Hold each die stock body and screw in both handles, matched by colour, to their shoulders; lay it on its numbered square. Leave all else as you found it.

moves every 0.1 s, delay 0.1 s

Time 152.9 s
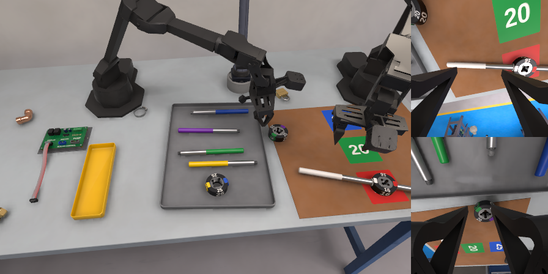C548 R542640394524597496501504600033 L590631360499600500596501472066

R453473501498501502500
R451474502498501503500
R448476503498501503500
R446478504498501503500
R444482506498501503500
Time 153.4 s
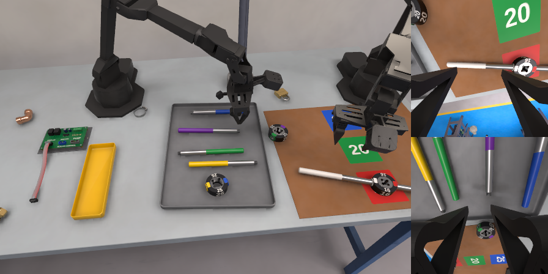C548 R524638395515599495502504600033 L590631360499600499596501472066

R444486507498501503500
R447491507498501503500
R452496507498501502500
R461500506499501501500
R470502505
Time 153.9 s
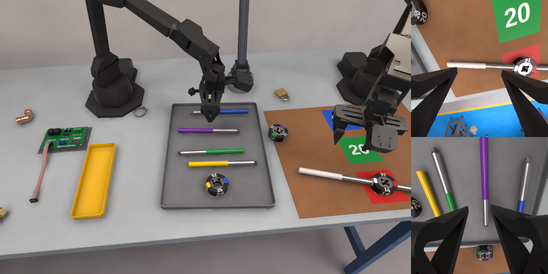C548 R503639398505600496503504600033 L590631360499600499596501472066

R480505502499500500500
R488506500499500500500
R494502499
hold
hold
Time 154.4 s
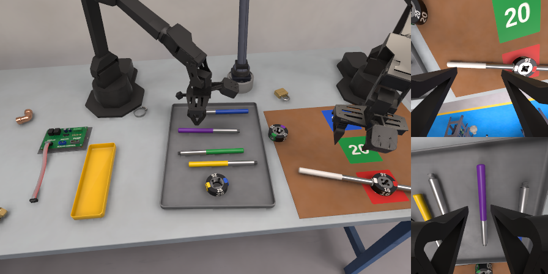C548 R494644399501600497504503600033 L590631360499600499596501472066

hold
R502498501
R503503502
R505509504
R505515505500500498500
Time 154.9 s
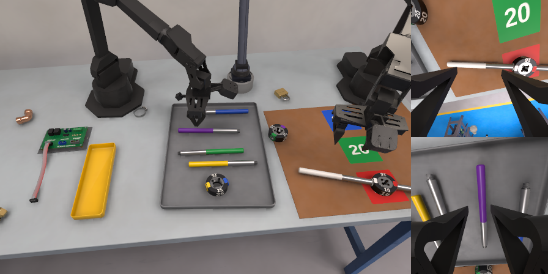C548 R494645400502600496504504600033 L590631360499600499596501472066

R504521504500500499500
R502523502
R501523501
R501521500
R501516500
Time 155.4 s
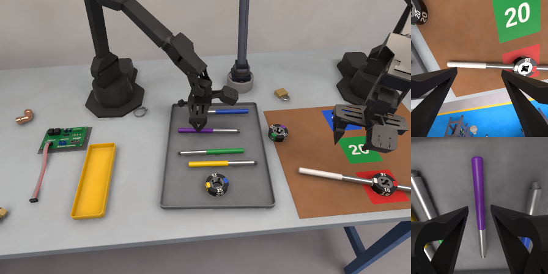C548 R495653401503600496504504600033 L590631360499600499596501472066

R501512500
hold
hold
hold
hold
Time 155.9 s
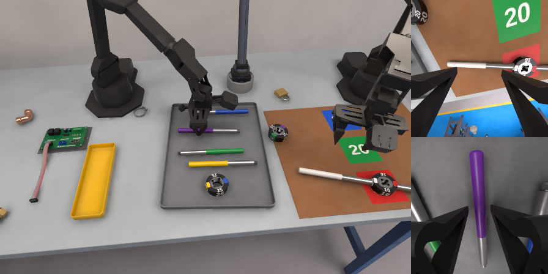C548 R495657400503600496504504600033 L590631360499600499596501472066

R501500500500500500481
hold
hold
R501499500
R502497499499500499500
R505487497498500497500
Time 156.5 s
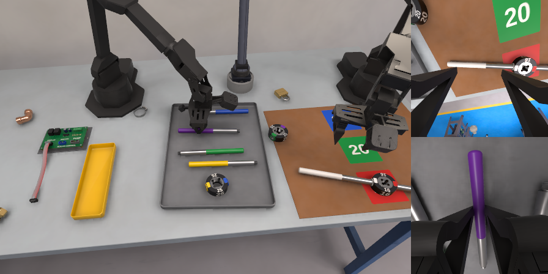C548 R495657401503600496504504600016 L590631360499600499596501472066

R508476495496500495500
R510468495495500494500
R513459495494499492500
R516450494493497490500
R519444493492493489500
R523438491491487487500
R527434490491481485500
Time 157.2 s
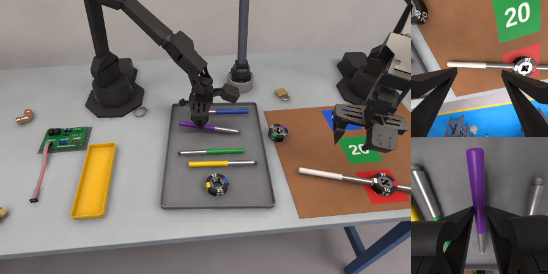C548 R497650400506600493501507600016 L590631360499600499596501472066

R533433490491475482500
R537432492491470480500
R539434497493466478500
R539436502494465478500
R538442509497465478500
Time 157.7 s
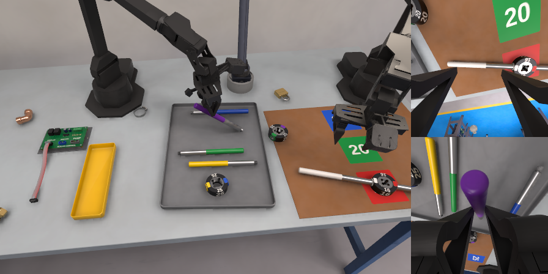C548 R508633398525596492469516593016 L590631360499600499596501472066

R536449513499467479500
R531454516500471481500
R526460516501476483500
R519468513501482487500
R514474510501488490492
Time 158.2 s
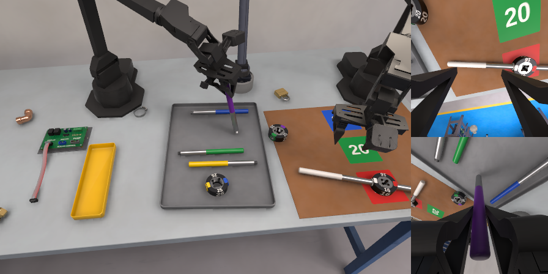C548 R520620403546589508435527571016 L590631360499600499596501472066

R509480505501493493492
R507485502501497495492
R505488499500499496500
hold
hold
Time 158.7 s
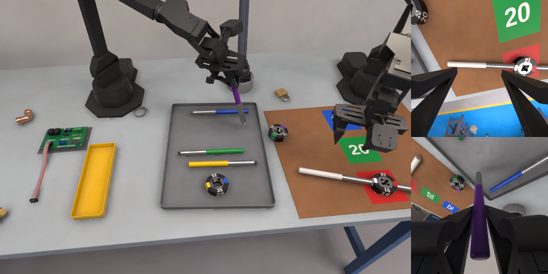C548 R522615406550585516430530565016 L590631360499600499596501472066

R502479496497501495500
R500468494494501493500 L498483499
R499458491491502491500 L496484502496501503500
R497447488489503488500 L492486506496502502500
R495434486487503486500 L484488514496505502500
R493426483485503484500 L476490522496507502500
